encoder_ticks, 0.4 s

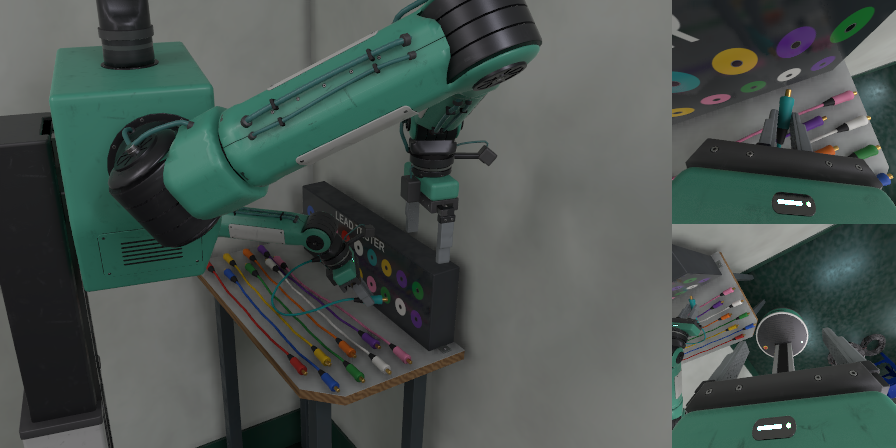R joints 124 26 -128 117 -69 59 -106, 488 -108 1221, 0 0 -100, 0 -100 0, 110. L joints 2 35 -28 106 19 -59 18, 530 266 888, 52 -11 -85, -28 -96 -5, 18. Torso joints 859. Base. Camera 20 -1059 1738, 28 86 -42, 95 -31 0
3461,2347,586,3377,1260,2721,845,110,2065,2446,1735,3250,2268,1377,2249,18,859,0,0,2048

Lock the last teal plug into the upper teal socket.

3460,2347,586,3376,1260,2721,844,110,2015,2441,1873,3344,2210,1219,2452,0,859,0,0,2048
